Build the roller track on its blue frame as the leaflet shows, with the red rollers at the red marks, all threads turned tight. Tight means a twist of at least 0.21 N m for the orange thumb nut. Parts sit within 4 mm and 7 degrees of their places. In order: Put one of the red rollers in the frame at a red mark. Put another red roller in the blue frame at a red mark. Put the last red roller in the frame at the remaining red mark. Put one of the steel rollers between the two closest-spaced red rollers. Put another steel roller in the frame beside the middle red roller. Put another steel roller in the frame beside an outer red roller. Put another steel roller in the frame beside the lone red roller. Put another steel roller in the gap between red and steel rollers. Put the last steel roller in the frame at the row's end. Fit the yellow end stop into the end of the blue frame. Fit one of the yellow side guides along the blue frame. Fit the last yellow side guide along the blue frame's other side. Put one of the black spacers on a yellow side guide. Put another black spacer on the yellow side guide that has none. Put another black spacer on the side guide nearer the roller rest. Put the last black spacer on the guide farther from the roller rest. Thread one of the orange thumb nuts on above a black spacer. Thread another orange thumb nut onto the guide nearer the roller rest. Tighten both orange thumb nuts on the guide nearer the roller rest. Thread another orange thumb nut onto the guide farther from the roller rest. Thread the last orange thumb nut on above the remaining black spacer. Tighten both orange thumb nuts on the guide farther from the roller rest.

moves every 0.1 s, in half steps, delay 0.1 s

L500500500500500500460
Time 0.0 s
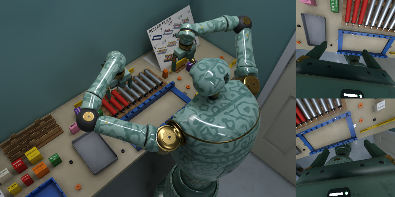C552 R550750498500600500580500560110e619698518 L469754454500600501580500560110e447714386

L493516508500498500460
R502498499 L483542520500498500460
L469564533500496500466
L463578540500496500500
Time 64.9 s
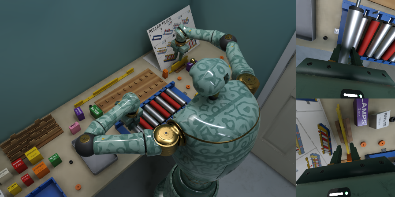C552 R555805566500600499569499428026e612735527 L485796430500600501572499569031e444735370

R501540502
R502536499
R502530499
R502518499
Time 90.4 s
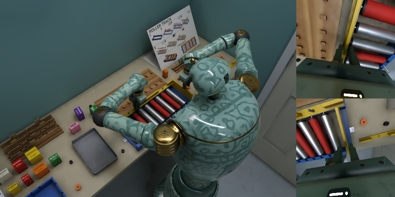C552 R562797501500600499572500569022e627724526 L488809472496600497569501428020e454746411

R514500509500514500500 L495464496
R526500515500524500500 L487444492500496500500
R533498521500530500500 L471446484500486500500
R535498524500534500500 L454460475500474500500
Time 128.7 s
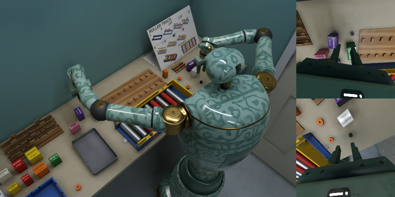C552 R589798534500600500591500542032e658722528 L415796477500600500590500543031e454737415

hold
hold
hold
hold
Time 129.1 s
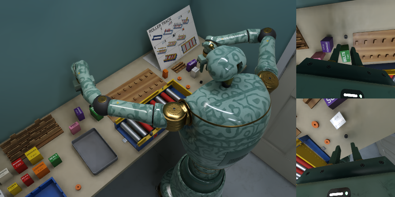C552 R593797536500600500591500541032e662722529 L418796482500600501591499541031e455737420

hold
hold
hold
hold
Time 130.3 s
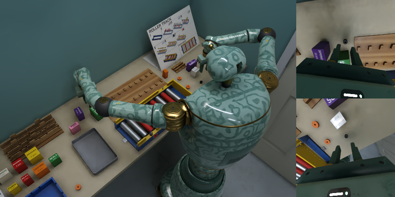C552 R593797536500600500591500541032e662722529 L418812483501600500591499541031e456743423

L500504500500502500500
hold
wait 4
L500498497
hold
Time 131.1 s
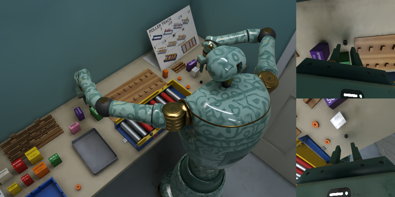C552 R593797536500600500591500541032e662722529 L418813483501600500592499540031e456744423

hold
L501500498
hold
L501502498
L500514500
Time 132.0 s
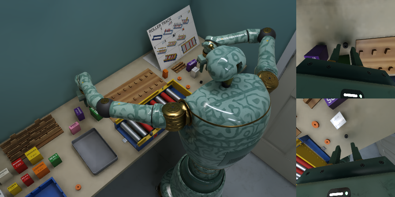C552 R593797536500600500591500541032e662722529 L418820483500600501592499540031e457746424

L501526498
L501516498
hold
hold
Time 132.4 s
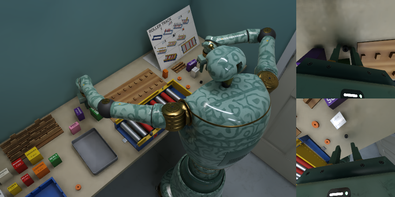C552 R593797536500600500591500541032e662722529 L418824483500600501592499540031e458749425

hold
L500498500500500500468
hold
hold
hold
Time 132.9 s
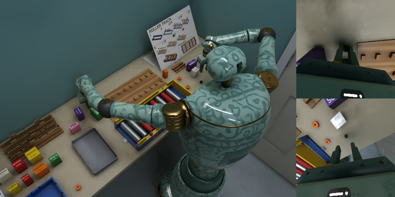C552 R593797536500600500591500541032e662722529 L418824483500600501592499540016e458749425

R501510498 L501482498
R501530498 L501454498
R503548500 L501426498
R503560503 L501406498
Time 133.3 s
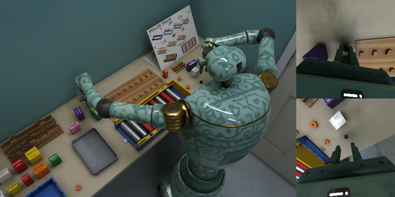C552 R593802536500600500591500541032e661724529 L418818483500600501592500540016e457747424

R502556501 L516404503e491454479
R503546500 L541414514e493456484
R503528500 L566440522
R500512500 L586472529
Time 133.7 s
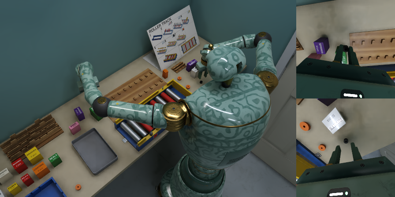C552 R593813536500600500591500541032e660730530 L424798485500600501592500540016e455738419

R500502500 L598490533
L602500534
L602502534
L602500534
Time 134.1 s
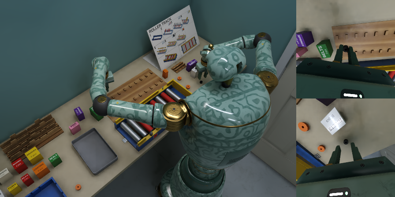C552 R593814536500600500591500541032e660731530 L445796492499600501592500540016e455736419

L604500536
L602500534
L602500534
L601500533500498500500
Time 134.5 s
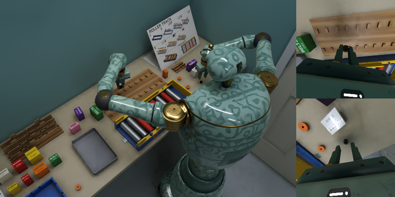C552 R593814536500600500591500541032e660731530 L470796501500600501592500540016e457735429

L601498533e521488555
L601498533
L598498533
L598500533
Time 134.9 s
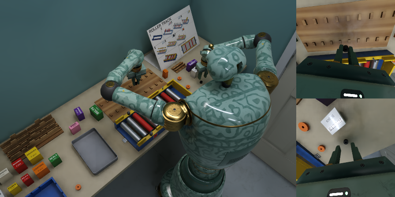C552 R593814536500600500591500541032e660731530 L492796508499600501591500541016e463733442

L599500535
L601498533
L592498531
L576498525
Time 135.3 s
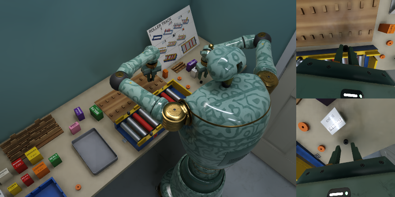C552 R593814536500600500591500541032e660731530 L514796516500600500591500541016e473732456

L551498517
L520500507
L503500500
hold
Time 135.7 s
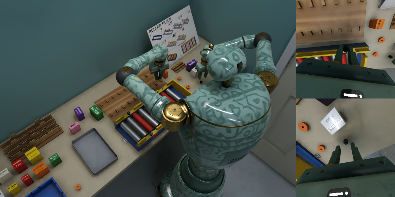C552 R593814536500600500591500541032e660731530 L520796518500600501591500541016e477732460

hold
hold
R501516498500502500500
R500532497
R500536497
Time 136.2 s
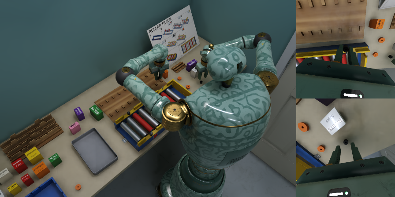C552 R593816536500600500592500540032e659732530 L520796518500600501591500541016e477732460

R501534498
R501530498
R500526500
R500516500
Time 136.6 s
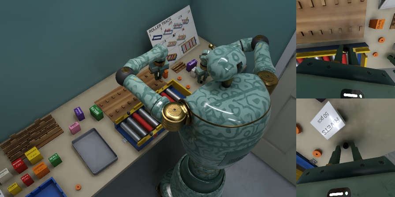C552 R593823536500600500592500540032e658736530 L520796518500600501591500541016e477732460

hold
hold
R501498498500500500468
hold
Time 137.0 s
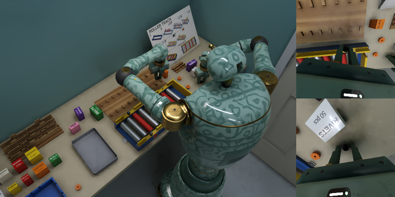C552 R593825536500600500592500540032e657738530 L520796518500600501591500541016e477732460

hold
hold
R500494500 L501500498
R500476500 L503510500
R500454500 L506520500
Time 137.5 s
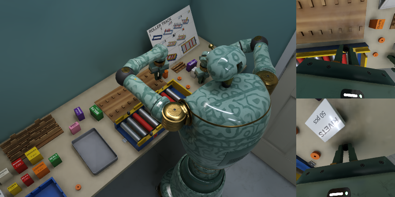C552 R593825536500600500592500540016e658737530 L520796518500600501591500541016e477732460

R500434497 L507522498500502500500
R500422497 L505520497
R501420498
R501424498 L500502500
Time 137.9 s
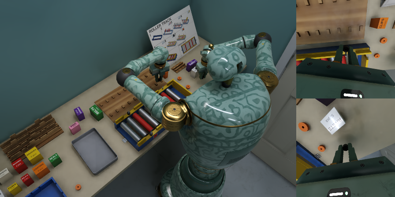C552 R593812536500600500592500540016e660730530 L521801518500600500592500540016e477735461

R501438498
R501456498
R500476497
hold
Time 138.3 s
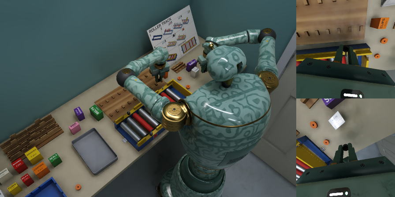C552 R593798536500600500592500540016e662723529 L521801518500600501592500540016e477735461

hold
hold
R500500500
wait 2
L518500476
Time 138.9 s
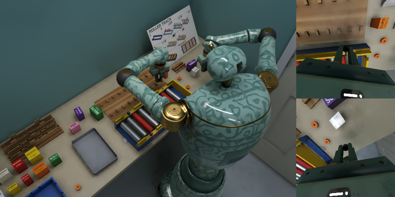C552 R593797536500600500592500540016e662722528 L521801518500600501592500540016e477735461

L536500455
L532504456
L522510468
L511508483
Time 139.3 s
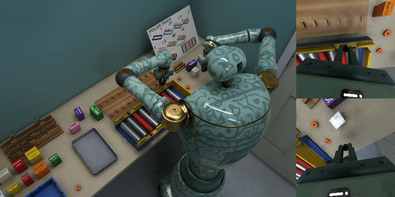C552 R593797536500600500592500540016e662722529 L527802510500600501592500540016e476734460

hold
L501500498
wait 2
L500498500
L500500500
L500504500
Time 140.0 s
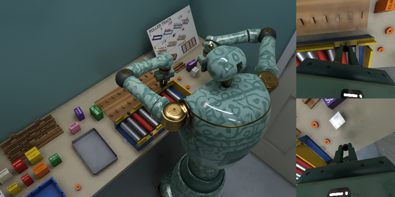C552 R593797536500600500592500540016e662722529 L528803509500600501592500540016e476735460

L500508500
L500510500
L500510497
L500508497
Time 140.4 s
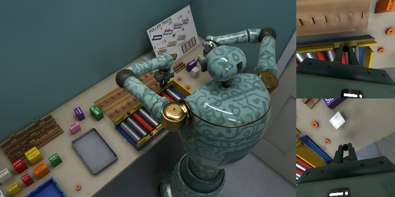C552 R593797536500600500592500540016e662722529 L528805509500600501592500540016e476736460

L501508498
L500508500
L500508500
L501508498
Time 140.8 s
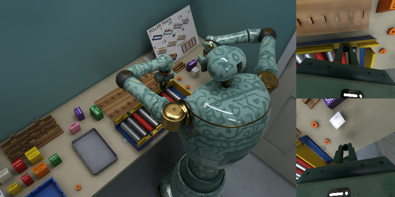C552 R593797536500600500592500540016e662722528 L528807509500600501592500540016e477737460

L501510498
L500510500
L500508500
L501508498
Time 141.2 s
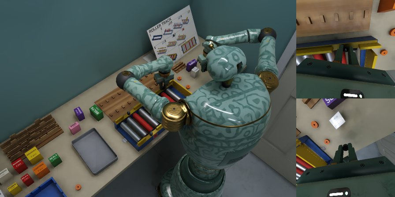C552 R593797536500600500592500540016e662722528 L528809509500600501591500540016e477739460

L501506498
hold
hold
L500500500500500500510
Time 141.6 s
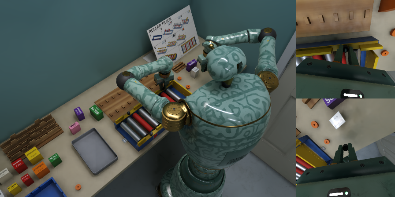C552 R593797536500600500592500540016e662722529 L528810509500600501592500540016e477739460

L500500500500500500509
hold
hold
R505492512 L501484498
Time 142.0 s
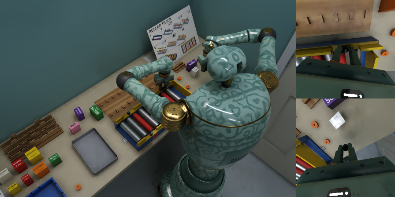C552 R593797536500600500592500540016e662722529 L528811509500600501592500540025e477740460

R513482537 L503458500
R518476552 L512438513
R518478552 L530434536
R514484536 L547450556
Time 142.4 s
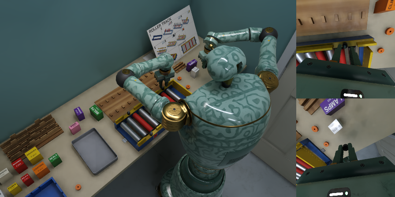C552 R596794544500600499592500540016e664720528 L530801512500600501592500540025e480732463

R507492516 L558476568
L564494573500500500516
L567500575
L567504575
